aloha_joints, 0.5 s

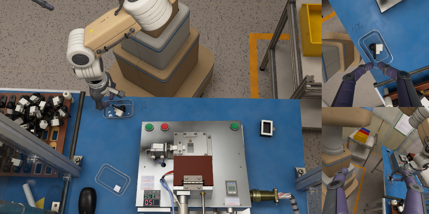R joints 57 38 -48 96 -77 32 99, 325 -88 277, -31 85 -43, 78 49 40, 126, tips 0 -74 146, 0 74 147. L joints 84 5 -116 52 -65 11 -31, 472 174 67, 0 0 -100, 99 14 0, 9, tips 0 13 146, 0 -12 146. Torso joints 586. Camera 690 625 1063, -27 -27 -92, -56 83 -8
[1.466, 0.081, -2.023, 0.904, -1.132, 0.185, -0.540, 0.07, 0.000, 0.013, 0.146, 0.000, -0.012, 0.146, 0.990, 0.671, -0.844, 1.679, -1.347, 0.552, 1.727, 1.00, 0.000, -0.074, 0.146, 0.000, 0.074, 0.147, 0.586]

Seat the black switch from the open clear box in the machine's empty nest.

[1.469, 0.094, -2.016, 0.929, -1.135, 0.175, -0.532, 0.07, 0.000, 0.013, 0.146, 0.000, -0.012, 0.147, 0.990, 0.671, -0.844, 1.679, -1.347, 0.552, 1.727, 1.00, 0.000, -0.074, 0.146, 0.000, 0.074, 0.147, 0.586]
